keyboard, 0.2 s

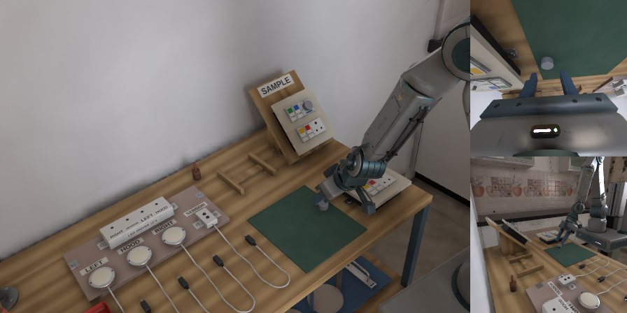R 158 835 890, -32 83 46, -82 0 -57, 46. Base. Camera 886, -6 61 79, 100 9 0

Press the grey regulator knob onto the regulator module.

> f8 w2
